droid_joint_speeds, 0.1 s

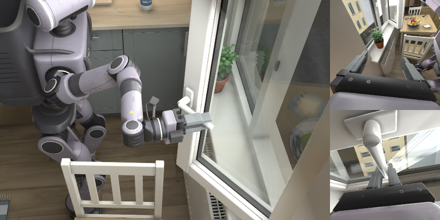R joints 124 11 85 76 148 98 -173, 509 -583 1368, 99 14 1, -1 -1 100, 21. L joints 64 64 -11 84 124 -95 126, 434 356 1264, 34 -86 -37, -92 -23 -30, 94. Torso joints 380. Camera 298 -1281 2257, 9 64 -76, 99 -10 3

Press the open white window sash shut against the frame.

[-0.27, -0.79, -0.07, 0.43, 0.08, -0.94, 0.25, 1.00, 0.00, 0.00, 0.00, 0.01, 0.00, 0.00, 0.01, 0.00, 0.000]
